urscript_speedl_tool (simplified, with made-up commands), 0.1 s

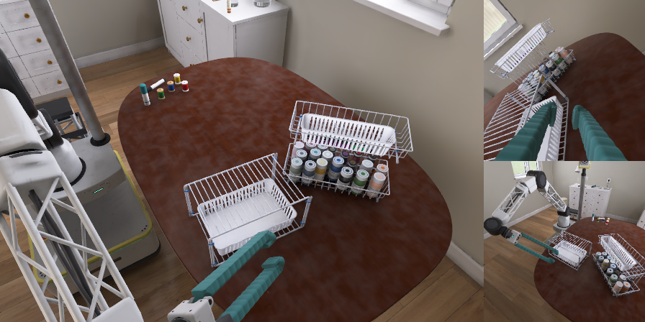R 64 694 354, 49 49 72, 33 65 -68, 36. Camera 802, 0 72 69, 100 0 0

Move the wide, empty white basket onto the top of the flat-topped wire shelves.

speedl(in_tool([-0.033, -0.021, 0.052, 0.00, 0.00, 0.00]), a=5)
rq_move(207)
